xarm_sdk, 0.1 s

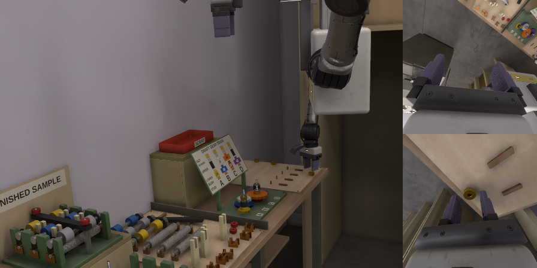R 68 -497 46, 0 0 -100, 69 -72 0, 40. L 327 461 729, 0 0 -100, 0 -100 0, 94. Base. Camera 173 1678 756, 18 -95 -23, -98 -17 -7
right.set_servo_cartesian([68.2, -496.9, 45.9, -179.9, -0.2, 44.0])
right.set_gripper_position(358)
left.set_servo_cartesian([327.1, 461.3, 729.3, 180.0, 0.0, 0.0])
left.set_gripper_position(850)
base.move(0.0, 0.0, 0.0)

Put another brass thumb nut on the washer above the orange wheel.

right.set_servo_cartesian([68.2, -495.8, 36.9, -180.0, -0.2, 44.0])
left.set_servo_cartesian([327.1, 461.3, 729.3, 179.9, 0.0, 0.0])
